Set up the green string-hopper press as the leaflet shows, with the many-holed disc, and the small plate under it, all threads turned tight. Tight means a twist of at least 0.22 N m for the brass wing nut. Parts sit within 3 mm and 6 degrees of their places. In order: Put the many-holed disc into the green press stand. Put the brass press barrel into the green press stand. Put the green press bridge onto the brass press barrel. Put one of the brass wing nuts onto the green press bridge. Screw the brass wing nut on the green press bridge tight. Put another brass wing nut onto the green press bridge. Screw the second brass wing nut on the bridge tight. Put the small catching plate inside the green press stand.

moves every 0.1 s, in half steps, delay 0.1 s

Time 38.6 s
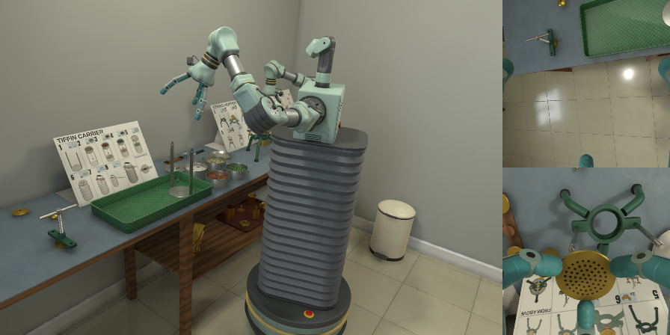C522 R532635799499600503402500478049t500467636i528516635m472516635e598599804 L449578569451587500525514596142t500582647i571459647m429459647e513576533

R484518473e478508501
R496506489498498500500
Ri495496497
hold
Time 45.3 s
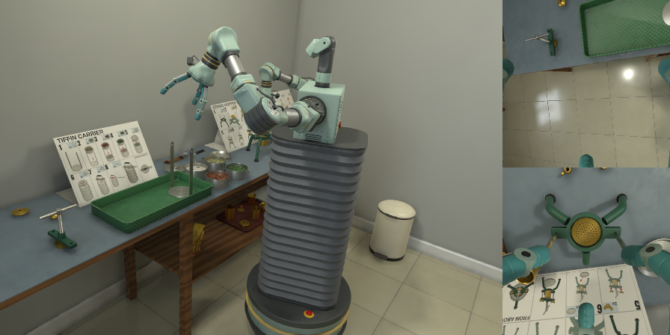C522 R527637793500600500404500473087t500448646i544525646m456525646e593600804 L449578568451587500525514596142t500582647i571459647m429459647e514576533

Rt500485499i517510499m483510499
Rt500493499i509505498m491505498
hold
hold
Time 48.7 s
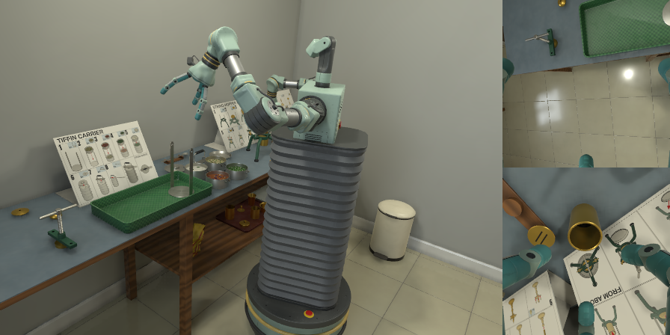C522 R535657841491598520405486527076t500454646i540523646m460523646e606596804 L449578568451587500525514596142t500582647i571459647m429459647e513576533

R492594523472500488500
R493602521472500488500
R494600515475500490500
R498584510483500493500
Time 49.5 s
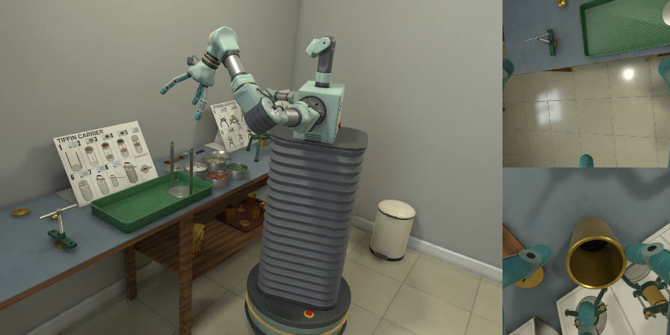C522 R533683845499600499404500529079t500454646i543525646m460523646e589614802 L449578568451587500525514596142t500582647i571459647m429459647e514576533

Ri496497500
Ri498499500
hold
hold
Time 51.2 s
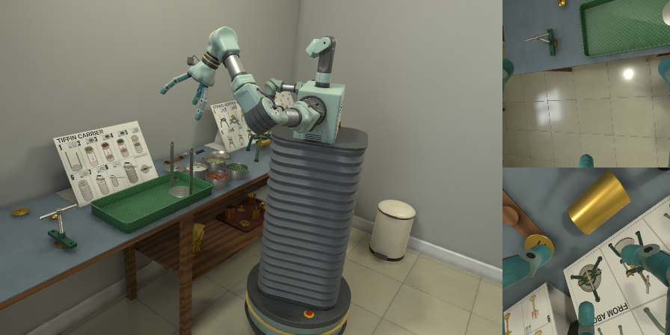C522 R535662842494599515405490528076t500454646i540523646m460523646e603601804 L449578568451587500525514596142t500582647i571459647m429459647e514576533

hold
hold
R502496498
hold
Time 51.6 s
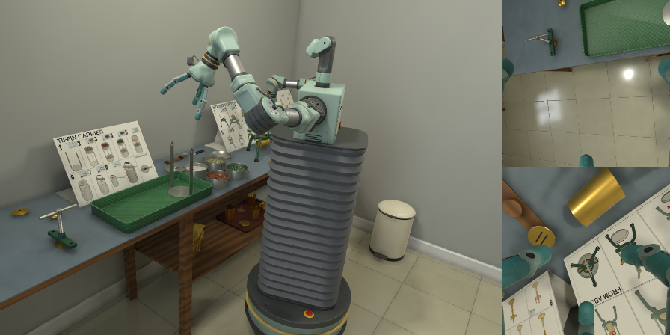C522 R535657840491598520405486527076t500454646i540523646m460523646e606596803 L449578568451587500525514596142t500582647i571459647m429459647e513576533

hold
R504504499495500505500t500496500i504502500m496502500
R504512499488502510500t500494500i506503500m494503500
R506524499479502519500
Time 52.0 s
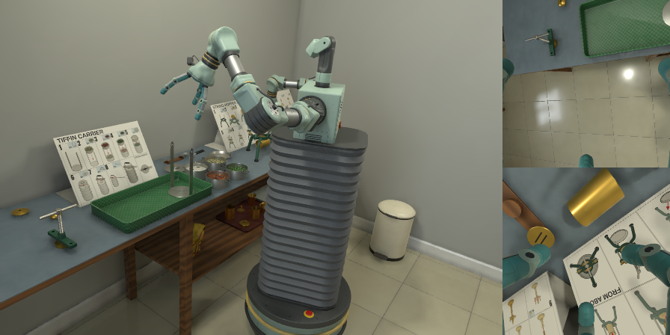C522 R535657840490598519405485527080t500452646i541524646m458524646e607596803 L449578568451587500525514596142t500582647i571459647m429459647e513576533

R506534499470504526500
R507540497465504529500
R507542497463504533500
R508542499463504533500
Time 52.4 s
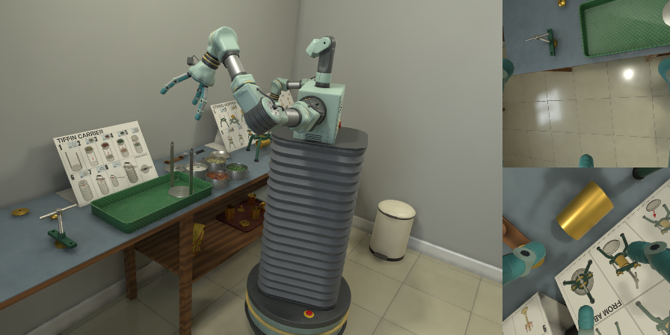C522 R536663840478598504408478531088t500448646i545526646m455526646e609594803 L449578568451587500525514596142t500582647i571459647m429459647e513576533

R508544499462504535500
R508544499462504535500
R506544499462504535500
R506544499463504533500
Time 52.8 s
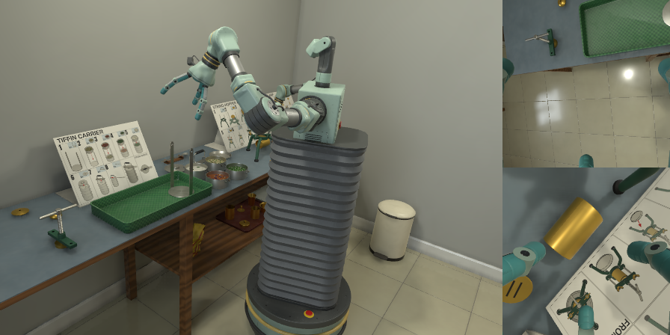C522 R536670839461591486413469538089t500448646i545526646m454526646e610594803 L449578568451587500525514596142t500582647i571459647m429459647e513576533

R506546499461504532500
R504546499463504533500
R505544497463504533500
R505536497469504528500
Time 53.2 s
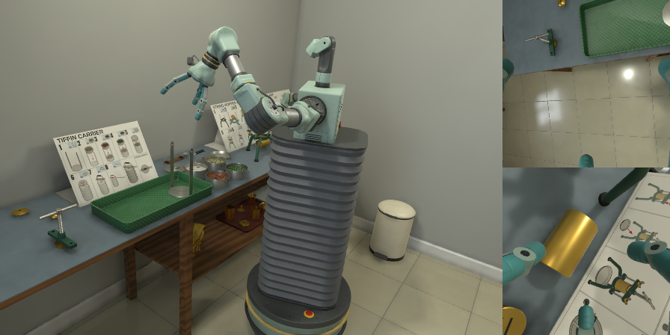C522 R536677839446578469420463547089t500448646i545526646m454526646e606604803 L449578568451587500525514596142t500582647i571459647m429459647e513576533

R505528497476504523500
R503516496486502514500
hold
hold
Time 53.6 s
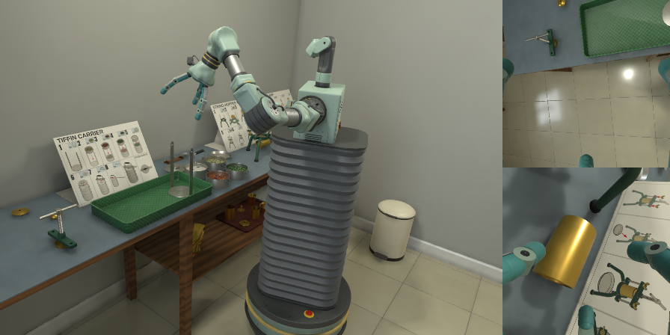C522 R536681838437566460425461554089t500448646i545526646m454526646e599616801 L449578568451587500525514596142t500582647i571459647m429459647e513576533

hold
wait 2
R497510495
R493524495
R489536492
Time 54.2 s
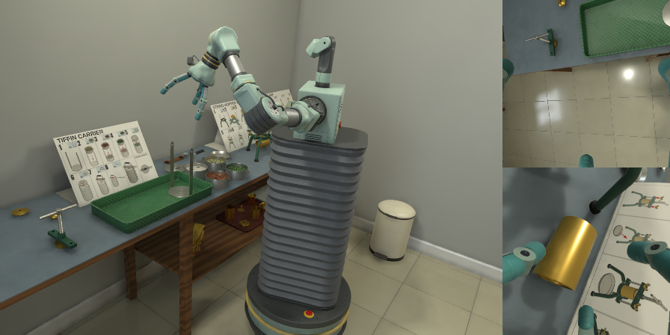C522 R536682838437566460425461554089t500448646i545526646m454526646e599617801 L449578568451587500525514596142t500582647i571459647m429459647e513576533

R487542490
R487540490
R488538488
R488532486
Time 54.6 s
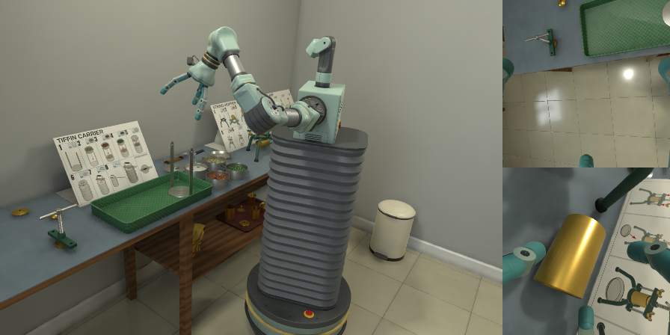C522 R534688837437566460425461554089t500448646i545526646m454526646e594621800 L449578568451587500525514596142t500582647i571459647m429459647e513576533

R489526482
R489520482
R491516482
R494510487
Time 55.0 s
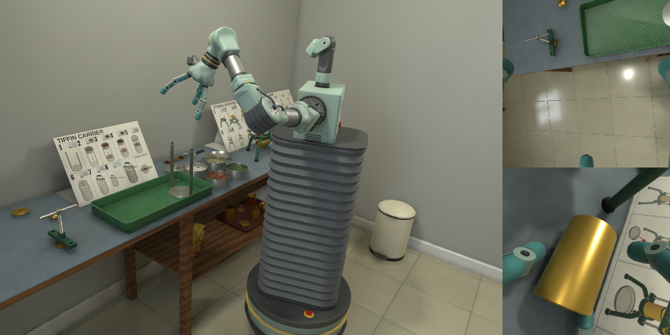C522 R532693835437566460425461554089t500448646i545526646m454526646e592625799 L449578568451587500525514596142t500582647i571459647m429459647e513576533

hold
hold
hold
hold
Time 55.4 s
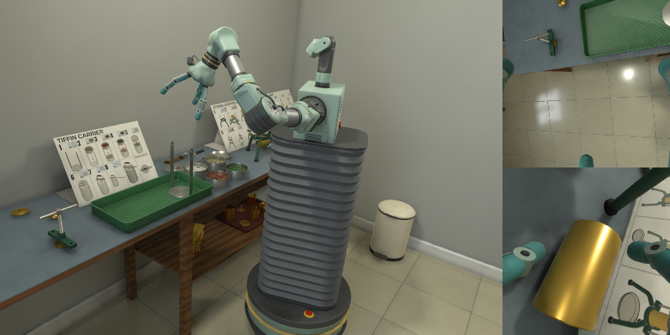C522 R531695834437566460425461554089t500448646i545526646m454526646e593625799 L449578568451587500525514596142t500582647i571459647m429459647e514576533

Rt500505500i496498500m504498500
Ri495497500m505497500
R502498498t500505500
Rt500505500i496498500m504498500
Rt500505500i496498500m504498500
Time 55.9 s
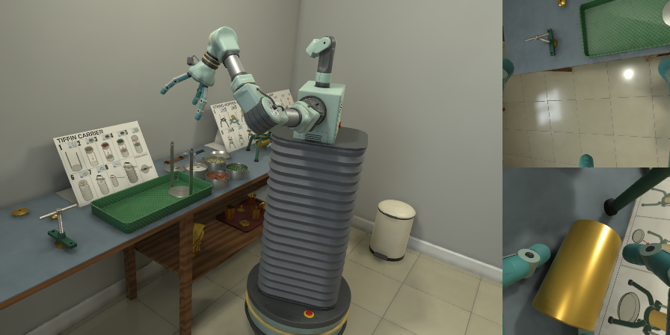C522 R531695834437566460425461554078t500453646i541524646m459524646e593625799 L449578568451587500525514596142t500582647i571459647m429459647e513576533

Rt500505500i496498500m504498500
Rt500505500i496498500m504498500
Rt500504500i496498500m504498500
Rt500499500i496498500m504498500
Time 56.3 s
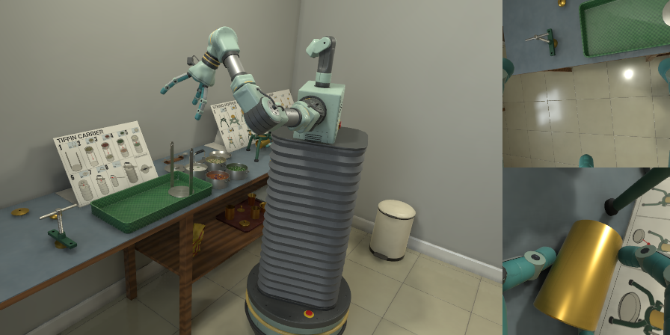C522 R531695834437566460425461554068t500459646i537521646m463521646e593625798 L449578568451587500525514596142t500582647i571459647m429459647e513576533

Rt500500501i500499500m501500500
Rt500507499i493496499m507496499
Rt500513497i485491496m514491496
Rt500517496i480488494m520488494
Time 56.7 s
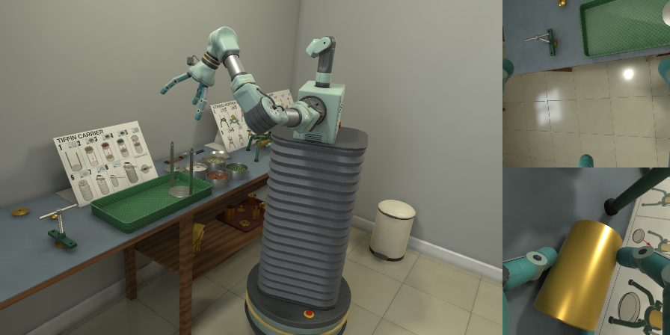C522 R531695834437566460425461554064t500460647i535521646m466520646e593625798 L449578568451587500525514596142t500582647i571459647m429459647e513576533

Rt500516496
Ri483487494m517490494
Rm515489495
R500496498
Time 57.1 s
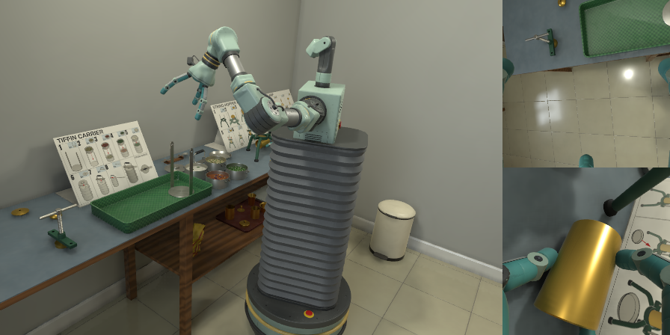C522 R531695834436566460425461554061t500461646i533521646m469520646e593626798 L449578568451587500525514596142t500582647i571459647m429459647e513576533

R502482498
R502464498504498501500
R507450497512490504500i485486495
R511444494521480509500i490488496
R518446491530468517500
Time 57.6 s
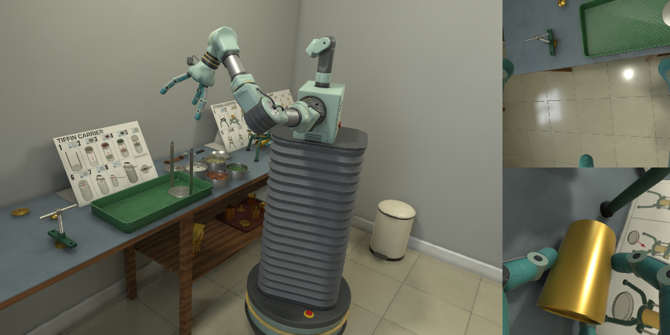C522 R531692834437566460425460552056t500461647i527518645m470519646e596623799 L449578569451587500525514596142t500582647i571459647m429459647e513576533

R522450487537460522500i493490497m511488495
R524456486543454525500
R524462488545452525500
R524468488545452525500
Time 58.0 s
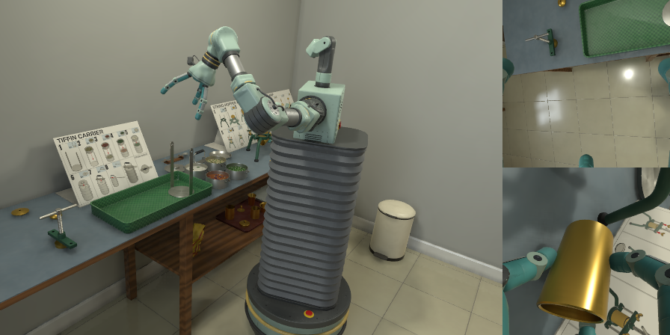C522 R534685833438568461422445529055t500460647i528517645m471518645e604615801 L449578569451587500525514596142t500582647i571459647m429459647e514576533

R522472487545452525500t500517495i493490497m509488496
R522476487545452525500
R522478489545452525500
R520480489545452523500
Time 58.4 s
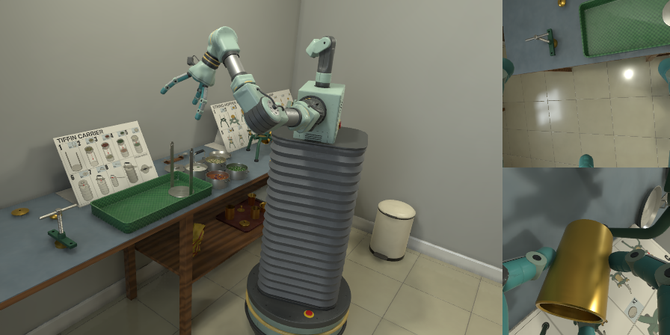C522 R537681831439569461427432494055t500459647i528516645m471517645e609608802 L449578569451587500525514596142t500582647i571459647m429459647e513576533

R520482491547452523500i494490497m508488496
R517484493547452523500
R517488493547452525500
R515490492545452525500
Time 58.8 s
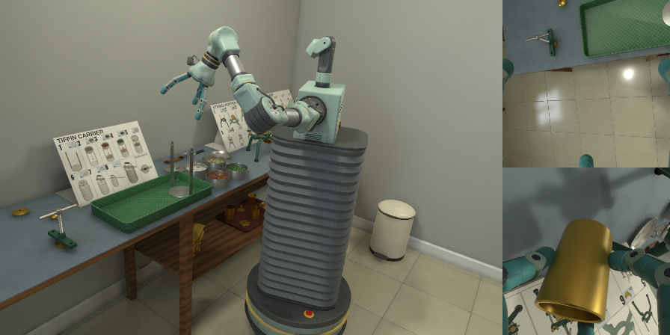C522 R540679830440571463442429460056t500458647i528515645m471516645e611601802 L449578569451587500525514596142t500582647i571459647m429459647e513576533

R513492494545452525500
R513494496547452525500i495491497m507488496
R510496498547452523500
R510500498547452523500
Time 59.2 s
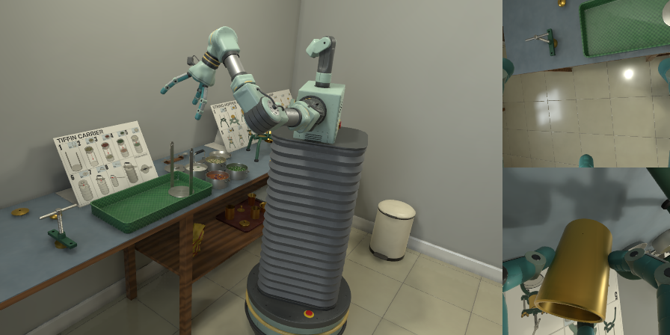C522 R542678830439571465465436431055t500458647i528515645m471516645e611597803 L449578569451587500525514596142t500582647i571459647m429459647e513576533

R508502499547452523500 L503498496
R508504499547452525500i494490497m506490497
R506506501547452525500
R504510501545452525500
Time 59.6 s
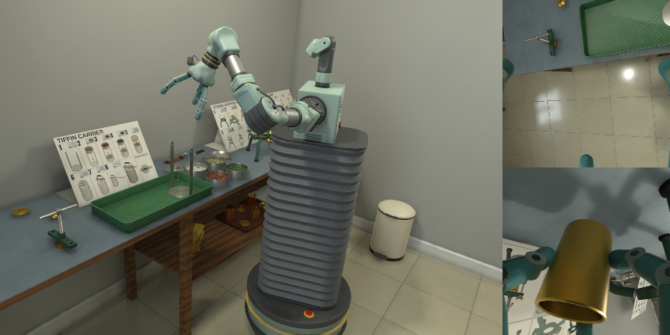C522 R543680830439572467493454412055t500459647i529515645m471514645e611595803 L449578569451587500525514596142t500582647i571459647m429459647e513576533

R504516503545452525500
R504522503545452523500
R504524503545454523500
R502522502539460520500
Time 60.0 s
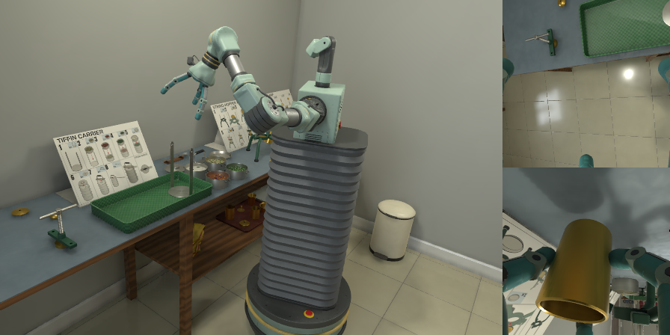C522 R543682830438572469521477405056t500459647i530515645m471514645e612598802 L449578569451587500525514596142t500582647i571459647m429459647e513576533

R502516500532468517500
Rt500519495i494489497m505491498
R502500498511490506500
hold
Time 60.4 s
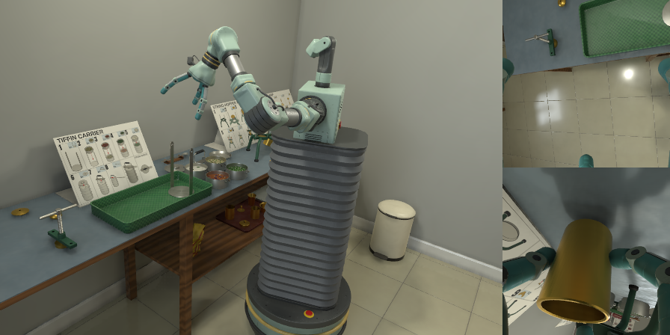C522 R543686831437571470541497409056t500459646i531515646m471514645e612601802 L449578569451587500525514596142t500582647i571459647m429459647e513576533

Rt500518495i486488495m506495498
R502494498t500515495i481487493m506498498
hold
Rt500513495i480486492m507499498
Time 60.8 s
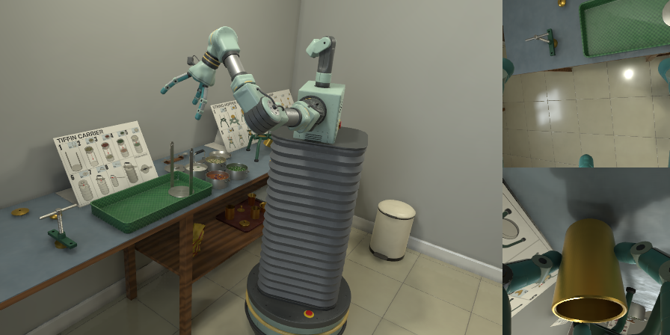C522 R543686831437571470542500409054t500466645i538516647m471510645e612601802 L449578569451587500525514596142t500582647i571459647m429459647e513576533

R500494498499500494500
R498494498500500486500t500511496i481486493
R494492497502500474500
R492492497503500466500t500510497i480486493m508499498
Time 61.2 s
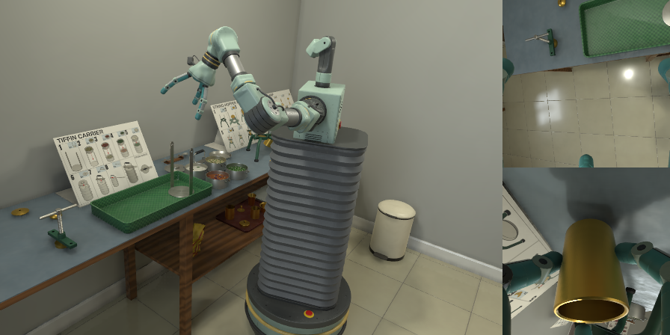C522 R543687831438573470542498409054t500467645i538517647m472512645e612602802 L449578569451587500525514596142t500582647i571459647m429459647e513576533

R492490499504500460500
R490492500505500456500
R490492500505500456500
R490494500505500456500i479488493m509500498
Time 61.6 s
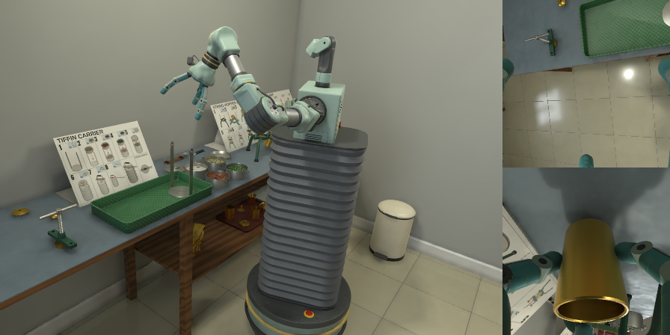C522 R542687831454584471541491409054t500467645i538516647m472512645e610602802 L449578568451587500525514596142t500582647i571459647m429459647e513576533

R494492501504500462500
R496494501505500470500
R498492502503500480500i478488493m509501498
hold
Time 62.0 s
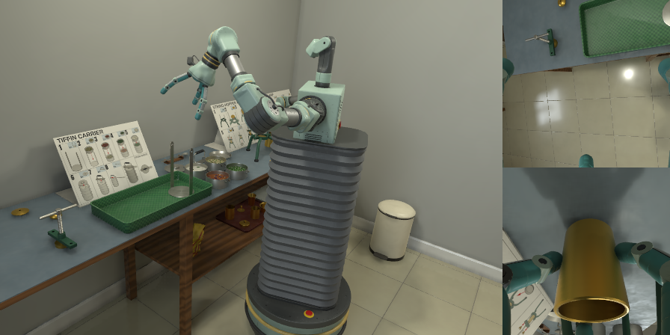C522 R541687831472592472539484409054t500467645i538516647m472513645e605607803 L449578569451587500525514596142t500582647i571459647m429459647e513576533

hold
Rt501509498i478489493m509502498
hold
hold
